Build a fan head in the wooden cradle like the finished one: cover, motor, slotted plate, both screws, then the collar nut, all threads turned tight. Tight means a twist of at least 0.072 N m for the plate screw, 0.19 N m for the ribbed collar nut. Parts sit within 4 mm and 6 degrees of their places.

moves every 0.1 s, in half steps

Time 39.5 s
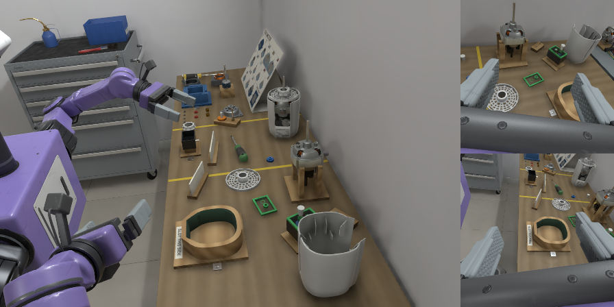C534 R440607361505533594594467507094e383640272 L455618485588532466465497406094e335633532

hold
B500500503
B500500512
B500500524
L498500501 B500500538
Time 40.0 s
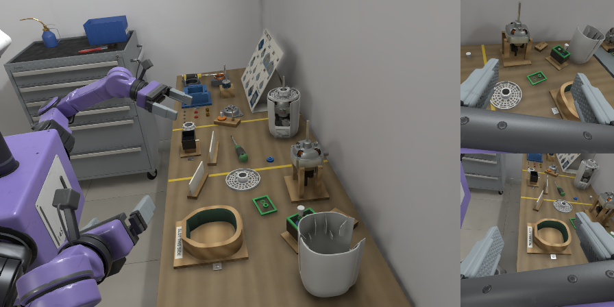C534 R441607365501533594594467511094e386640273 L452618489589532469469497405094e331633531

R500500503 B500500549
L497500503 B500500560
R500500503 B500500568
B500500576
L498500501 B500500581
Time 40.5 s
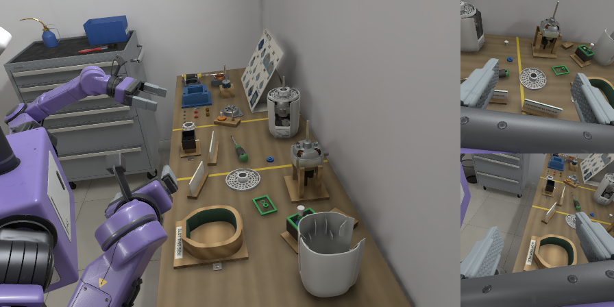C534 R447607383482533593590467529094e412640282 L433618507594532487487497401094e305634524

B500500584
B500500585
B500500585
R500500500 B500500583
B500500579
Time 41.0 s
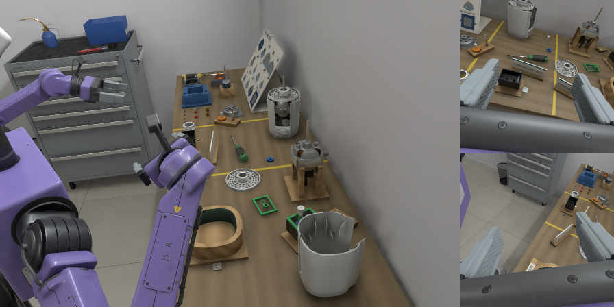C534 R448607414454533583576467556094e444640305 L395618526593532517519497402094e271634505

B500500572
B500500564
B500500554
B500500544
L503500500 B500500531
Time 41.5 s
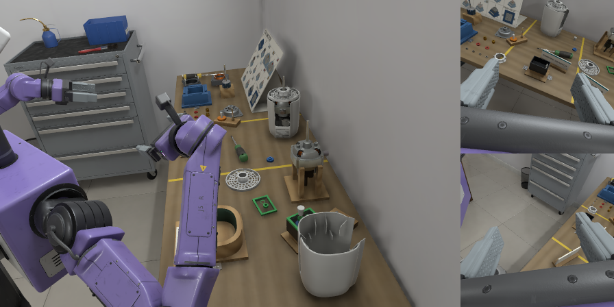C534 R444607431440533573565467569094e462640326 L371618532588532534537497407094e251634485

R502500499 B500500518
B502500507
R502500496 L504500499 B511500501
B525500499
L505502503 B541500499
